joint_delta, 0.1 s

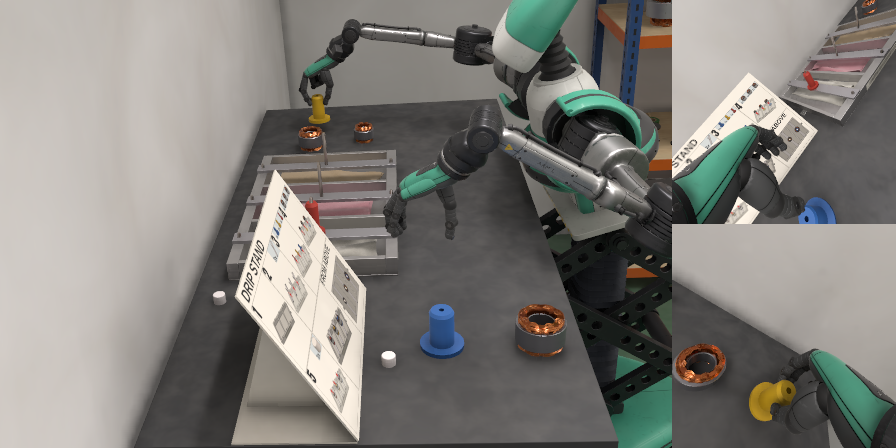R joints 107 75 -84 68 83 -61 8, 614 -574 94, 1 0 -100, 97 -24 1, 27, tips 15 27 124, 23 69 125, 6 70 125, -10 42 56, -22 41 51. L joints 128 103 -82 111 107 -84 -14, 419 431 198, 0 0 -100, -90 44 -1, 71, tips 15 -4 125, 21 -90 126, 4 -90 126, -13 -90 122, -27 -92 108. Torso joints 149. Base. Camera 539 1632 845, 2 -89 -46, -100 1 -7

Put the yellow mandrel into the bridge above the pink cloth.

R524495519510495458494485t501515496i499492498m500491497r500500500l500500500 L500500500500500500500499t500500500i500500500m500500500r500500500l500500500
